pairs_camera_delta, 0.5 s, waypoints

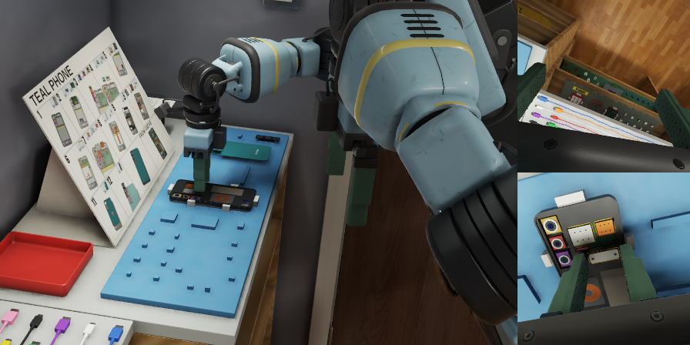R -111 15 1516, -4 90 44, 15 -43 89, 33. L 100 18 888, -7 89 45, 10 46 -88, 110. Base. Camera 744, 7 -89 -45

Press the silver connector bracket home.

R: position x=+1 y=-1 z=-1 rotation rx=+0.3 ry=-0.4 rz=+1.7 | L: position x=+0 y=+0 z=+0 | base forward=+0 left=+0 turn_left=+0.0
